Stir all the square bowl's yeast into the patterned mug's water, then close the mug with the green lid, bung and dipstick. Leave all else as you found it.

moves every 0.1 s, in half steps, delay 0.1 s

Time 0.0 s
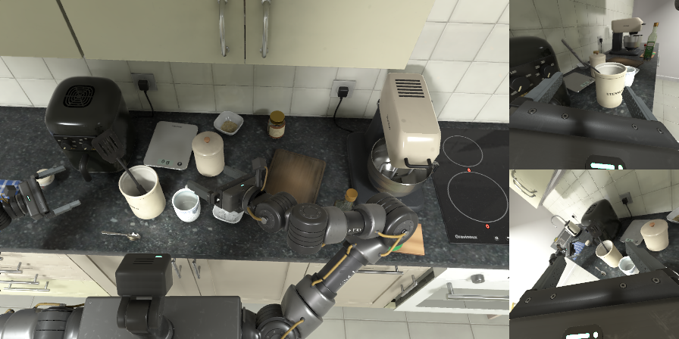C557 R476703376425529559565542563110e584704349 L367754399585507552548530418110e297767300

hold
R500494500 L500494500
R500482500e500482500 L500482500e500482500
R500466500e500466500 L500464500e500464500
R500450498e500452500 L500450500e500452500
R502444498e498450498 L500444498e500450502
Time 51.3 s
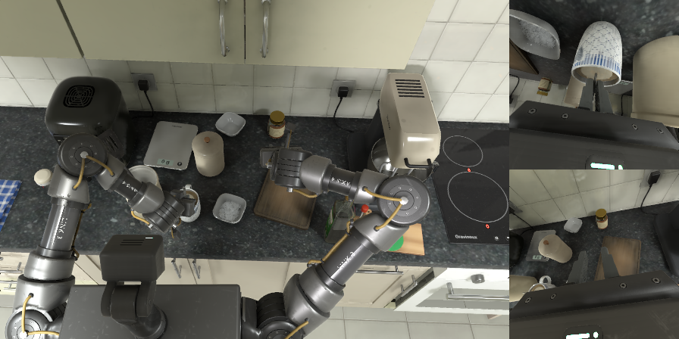C557 R522729419495564576600500507026e580669343 L450777403511573567401500516006e406682376

hold
L502500518
L508500530
L518500512
L526498478
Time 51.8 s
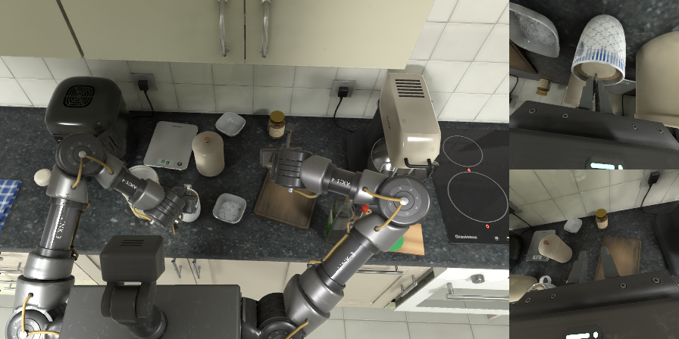C557 R522729419495565576600500507026e580669343 L451777406510573567401500515006e405683377

L510498454
L482498454
L458500480
L450500512
L470502540
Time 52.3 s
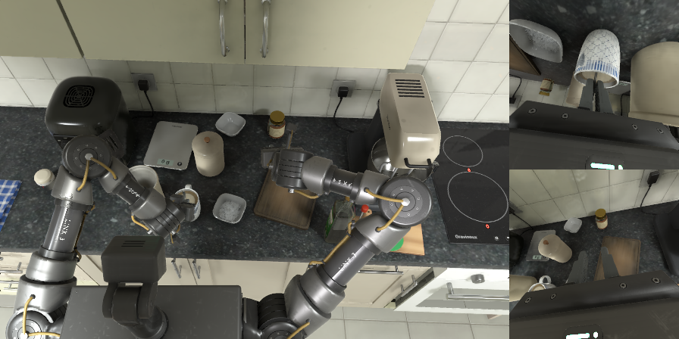C557 R522729419494564576600500507026e580670343 L448777400511573567401500516006e406681375

L502500550
L536500532e508508504
L552498503
L540498470
L514498452
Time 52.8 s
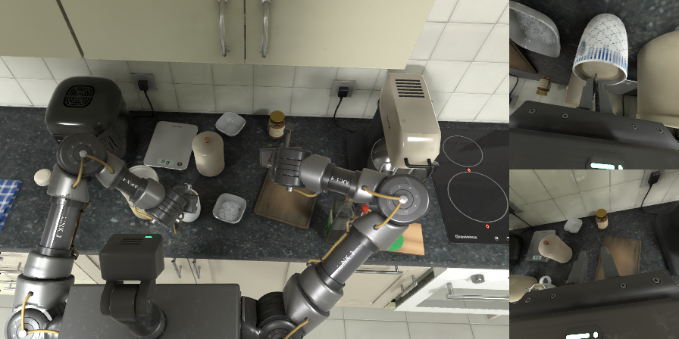C557 R522729419494565576600500507026e580669343 L453777404510573567401500515006e408683376

L478498458
L454500480
L452500514
L470502538
L504500546
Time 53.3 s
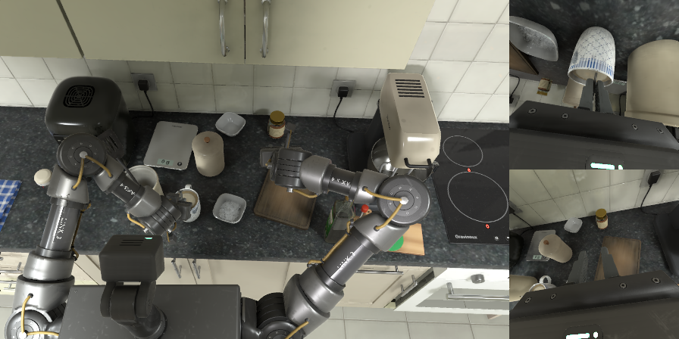C557 R522729419495564576600500507026e580669343 L446777402511573567401500516006e403682376

L530500536
L530498504
L512500474
L498498470
hold
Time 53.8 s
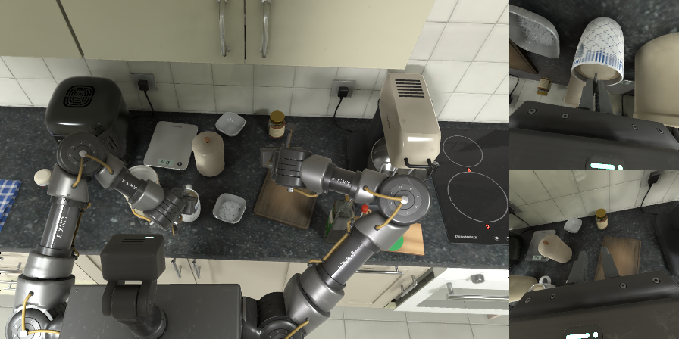C557 R522729419494564576600500507026e580669343 L450777403511573567401500516006e405683377

hold
hold
hold
hold
hold
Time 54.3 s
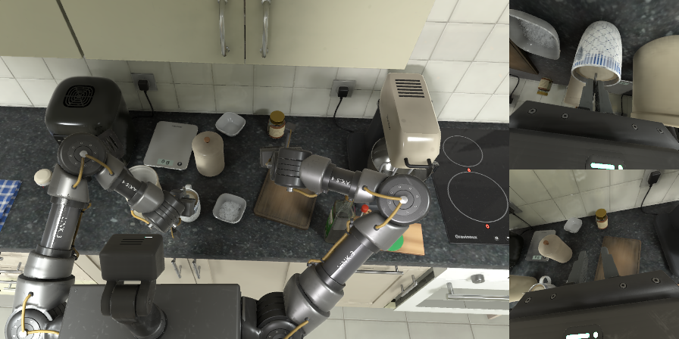C557 R522729419494565576600500507026e580669343 L450777403511573567401500516006e405683376

hold
L498492500
L500480500
L502460500
L502444500e482452476
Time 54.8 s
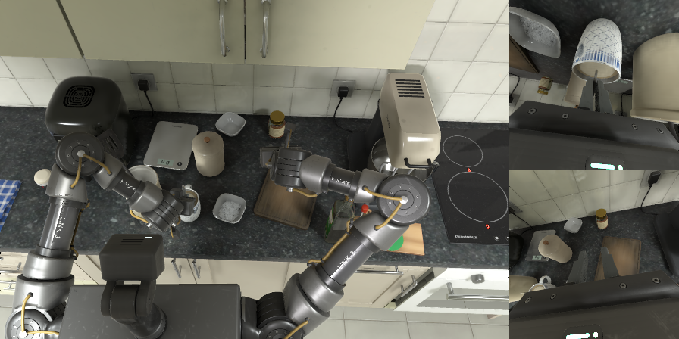C557 R522729419494565576600500507026e580669343 L450774403511573567401500516006e404680375

L500430498
L498426498
L496430498
L492438498496498498500
L480458490486490492500
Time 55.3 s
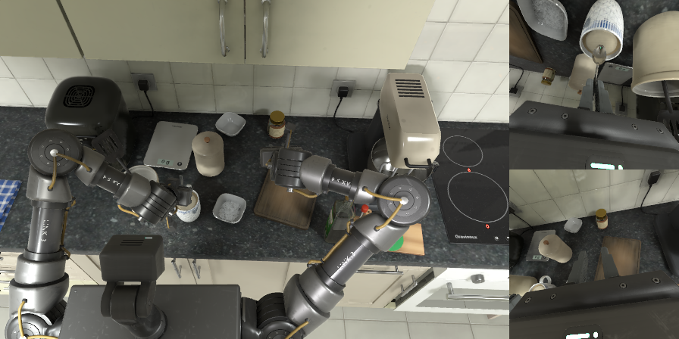C557 R522729419494564576600500507026e580669343 L449757402510574567401500515006e397668368

L466478484478482486500
L458494480474478484500
L454500480472476482500
L458504480472476482500
L458508480472476482500
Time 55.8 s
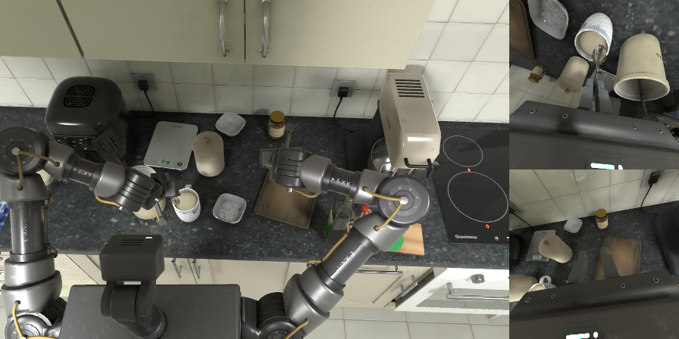C557 R522729419494564576600500507026e580669343 L440754398511585552401515496006e380667367

L460512480474476482500
L460514480474474480500
L460516480474474480500
L460516480474476480500e428524493
L460520478474476480500
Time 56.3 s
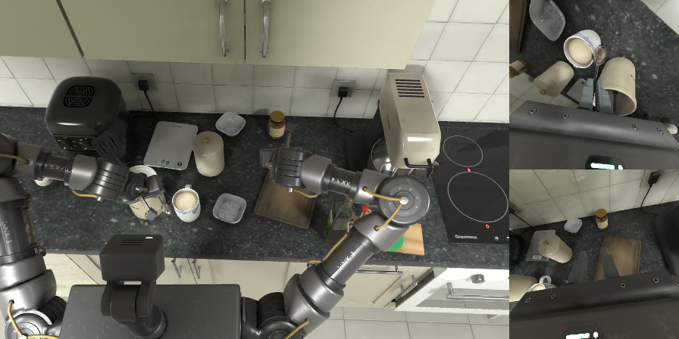C557 R522729419494564576600500507026e580669343 L431758393516592537407527473006e366671367

L460522478474476482500
L460526478472476482500
L460526478472476482500
L460528480472478482500
L458530480472478482500
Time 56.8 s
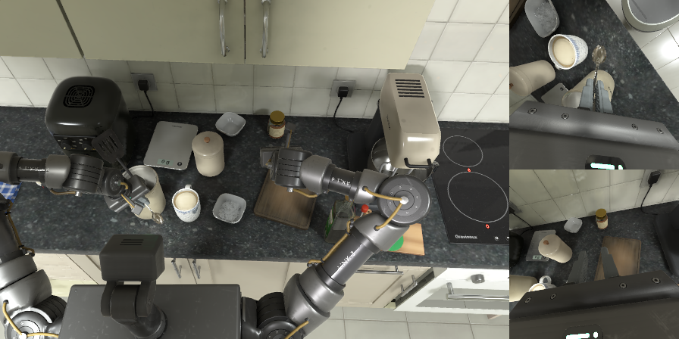C557 R522729419494565576600500507026e580669343 L421764388526595518421532447006e344682365

L458530484472476482500
L460532486474476482500
L462532492474474480500
L462532494476474480500
L460534498476474480500
